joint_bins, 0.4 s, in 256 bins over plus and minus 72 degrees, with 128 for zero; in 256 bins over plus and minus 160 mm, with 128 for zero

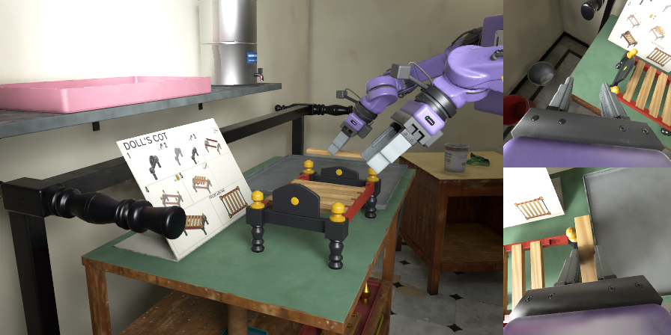R joints 54 58 107 127 -8 114 57, 488 -244 944, 52 -30 -80, -50 -87 0, 29. L joints 92 76 79 127 31 62 42, 542 259 1027, 70 -10 -71, -14 -99 0, 50. Torso joints 809. Base. Camera 793 993 1204, -5 -97 -25, -100 5 -1

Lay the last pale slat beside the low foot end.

127 102 122 106 118 130 130 0 128 128 128 128 128 129 128 136 128 128 128 128
